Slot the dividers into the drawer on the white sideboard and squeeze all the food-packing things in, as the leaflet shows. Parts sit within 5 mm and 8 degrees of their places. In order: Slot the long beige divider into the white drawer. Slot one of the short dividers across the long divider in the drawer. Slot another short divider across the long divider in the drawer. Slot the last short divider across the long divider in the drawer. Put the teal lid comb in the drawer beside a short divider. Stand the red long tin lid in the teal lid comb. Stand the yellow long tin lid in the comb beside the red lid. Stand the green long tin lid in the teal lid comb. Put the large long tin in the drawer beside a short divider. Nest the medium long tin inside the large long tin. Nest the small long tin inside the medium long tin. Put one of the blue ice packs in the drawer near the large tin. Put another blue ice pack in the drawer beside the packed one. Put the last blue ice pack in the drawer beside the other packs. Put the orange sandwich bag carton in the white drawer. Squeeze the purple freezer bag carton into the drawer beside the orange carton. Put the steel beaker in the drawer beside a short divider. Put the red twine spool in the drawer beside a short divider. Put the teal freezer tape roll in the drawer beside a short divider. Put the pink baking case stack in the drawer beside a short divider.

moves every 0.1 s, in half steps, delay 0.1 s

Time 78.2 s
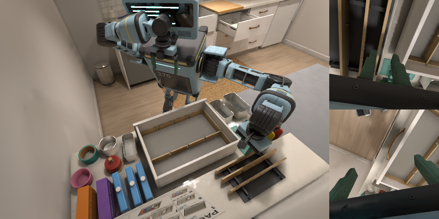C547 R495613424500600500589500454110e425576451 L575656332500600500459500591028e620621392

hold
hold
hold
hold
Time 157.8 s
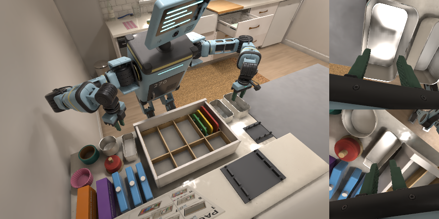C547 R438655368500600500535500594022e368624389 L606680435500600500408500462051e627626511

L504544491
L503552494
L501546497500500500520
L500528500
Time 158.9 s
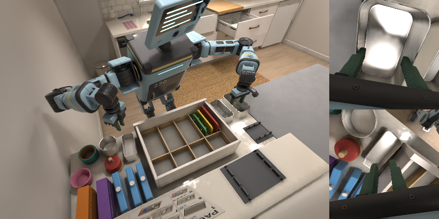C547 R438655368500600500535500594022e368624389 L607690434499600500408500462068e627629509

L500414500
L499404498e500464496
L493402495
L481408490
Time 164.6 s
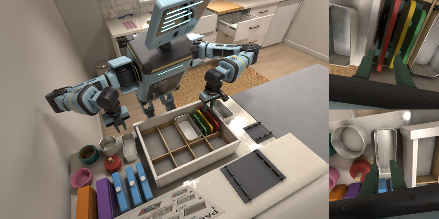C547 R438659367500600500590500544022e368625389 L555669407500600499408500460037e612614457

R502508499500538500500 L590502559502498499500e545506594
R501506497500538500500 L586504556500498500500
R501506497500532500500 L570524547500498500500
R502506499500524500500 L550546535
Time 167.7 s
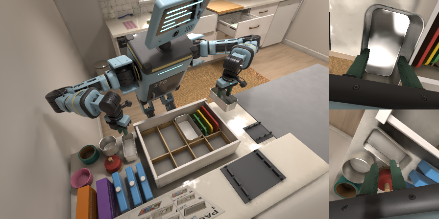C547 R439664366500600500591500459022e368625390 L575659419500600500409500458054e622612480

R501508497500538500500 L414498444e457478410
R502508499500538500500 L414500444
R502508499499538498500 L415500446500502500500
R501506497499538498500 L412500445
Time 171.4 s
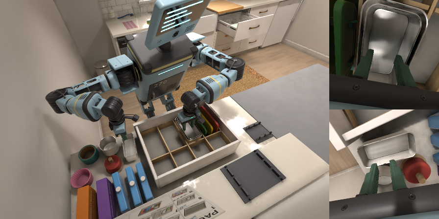C547 R440670365500600500521500402022e368626389 L523684387500600500408500461040e586621432

R502506499500534500500 L543430543e547456538
R502506499500536500500 L561450563e565468554
R502508499500538500500 L571472573e573482565
R501508497500538500500 L576482580e577488577
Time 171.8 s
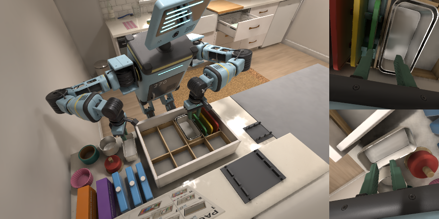C547 R440671364500600500496500400022e368626389 L533672397501600499408500461040e596613439

R501508497500538500500 L574482581
R501508497500538500500 L573484579
R502506499500538500500 L575484578
R502506499500536500500 L575482578
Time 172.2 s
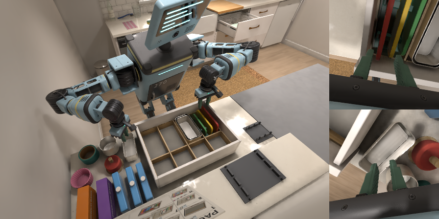C547 R440673364500600500468500405022e368626389 L549668414500600499408500461040e611611457

R502508499500536500500 L575482578e550500607
R501508497500538500500 L575484578e542498614
R501508497500538500500 L575484578
R501508497500536500500 L576482580503500501500
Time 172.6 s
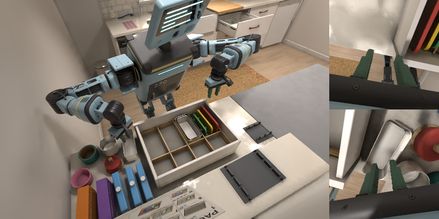C547 R440675364500600500443500418022e368626389 L566664431501600499408500461040e622611480

R502506499500536500500 L575482578
R502506499500538500500 L575484578
R500508500500538500500 L575484578
R499508498500536500500 L575482578
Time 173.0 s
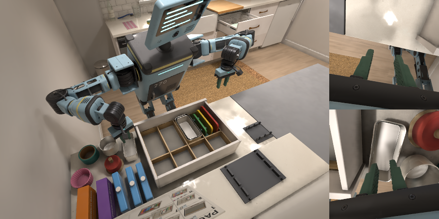C547 R441676363500600500422500437022e368626389 L582660447500600500408500461040e626615508

R501508497500536500500 L574482576
R501508497500536500500 L569484570
R502510499501534502500 L563486564
R500516500501526502500 L550490551
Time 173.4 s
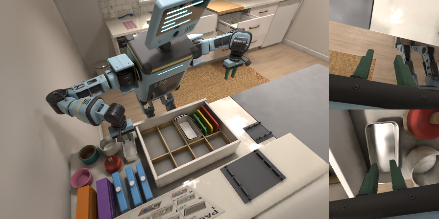C547 R441678363500600500408500460022e368626389 L598656463500600500408500461040e622621532

R500522500500516500500 L534494534
R499518498 L518496517
hold
hold
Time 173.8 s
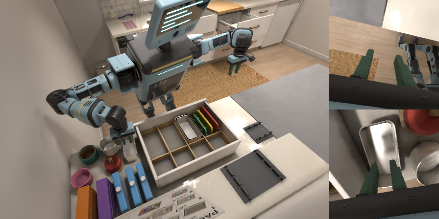C547 R441682363500600500405500470022e368627388 L604655469501600500408501461040e617624542

hold
R501520502500502500500
R499542503
R499548503
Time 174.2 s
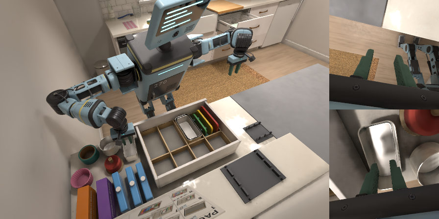C547 R441685363500600500404500471022e368627388 L604655469501600501408501461040e617624542

R501540502500500500521
R501524502
hold
hold
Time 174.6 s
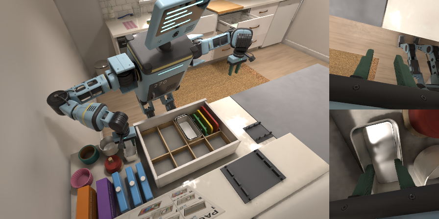C547 R441691363500600500404500471040e369628388 L604655469501600501408501461040e617624542

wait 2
R500496500
R500472500
R499442498
R499420498
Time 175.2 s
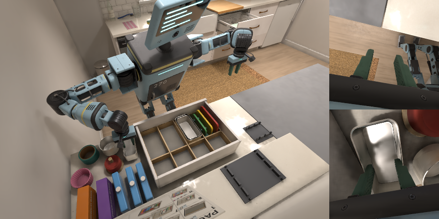C547 R441685363500600500404500471040e368627389 L604655469501600501408501461040e617624542

R500410500
R502406499
R502406499
R507406501
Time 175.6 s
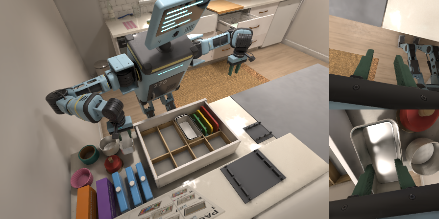C547 R441668363500600500404500471040e369626388 L604655469501600501408501461040e617624542

R519414506
R550442514
R582470522500498500500e569482429
R598492527500496500500e579482427
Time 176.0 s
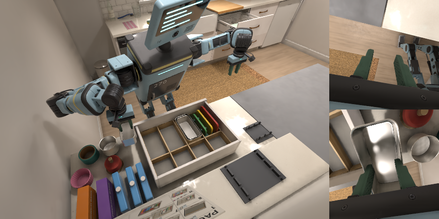C547 R448653365500600500404500470040e375623381 L604655469501600501408501461040e617624542

R601504528500496500500e588486431
R602510530500496500500e599490434
R602508530500496500500e602488441
R602510530500496500500e607488450
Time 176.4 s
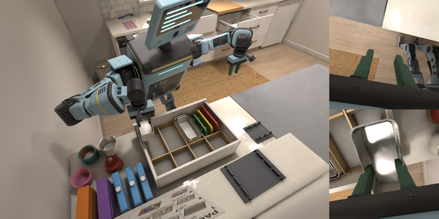C547 R473654372500600500406500467040e400620362 L604655469501600501408501461040e617624542

R601510528500496500500
R604508529499496498500
R601510528500496500500
R599508529502496499500
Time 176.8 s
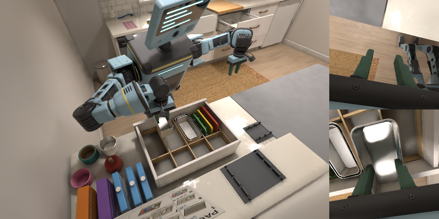C547 R495656378499600499407499465040e424618355 L604655469501600501408501461040e617624542

R599508529501496497500
R599510529499496498500e605494501
R596516528e601496507
R579528521500498500500e580504510
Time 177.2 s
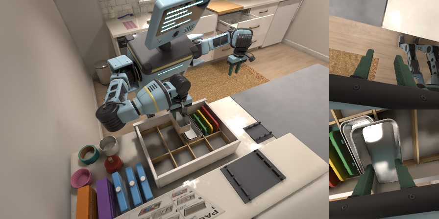C547 R514658383499600500407499462040e442618354 L604655469501600501408501461040e617624542

R556544516
R529552507499498498500
R511548503
R502528499
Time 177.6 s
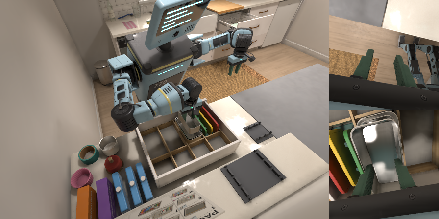C547 R524667386499600499408499461040e455621356 L604655469501600501408501461040e617624542

R500508500
R500500500
hold
R500500500
R500508500
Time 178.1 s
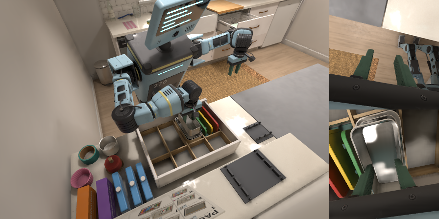C547 R524670386500600499408500461040e455623356 L604655469501600501408501461040e617624542

R498518501
R498522501
R500522500
R500526500
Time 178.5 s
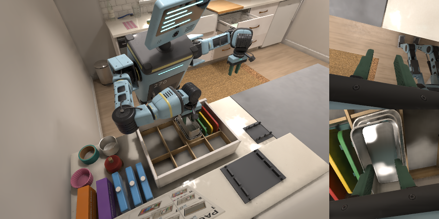C547 R524673386500600499408499461040e455625356 L604655469501600501408501461040e617624542

R500534500
R500538500
R500540500
R500538500
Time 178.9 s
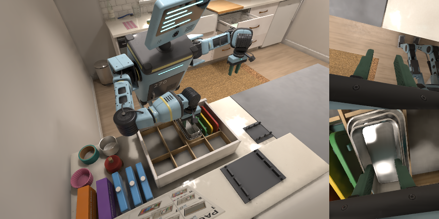C547 R524681386500600499408499461040e454629355 L604655469501600501408501461040e617624542

R500534500
R500522500
hold
hold
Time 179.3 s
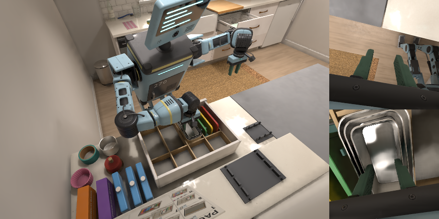C547 R524687386500600499408499461040e454633356 L604655469501600501408501461040e617624542

R500500500500500500490
R500500500500500500490
R500500500500500500490
R500500500500500500496
R499484498
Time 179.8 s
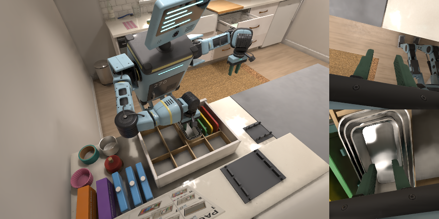C547 R524687386500600499408500461025e454633356 L604655469501600501408501461040e617624542

R499456498
R493440490500494500518
R481440476500486500500
R469454462500478500500
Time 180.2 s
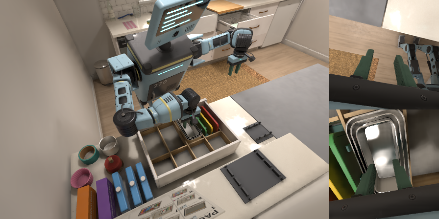C547 R524679385500600499409500460040e453629355 L604655469501600501408501461040e617624542

R461474453500470500500
R458488446500464500500
R456492442500464500500
R453494441500464500500e440494498
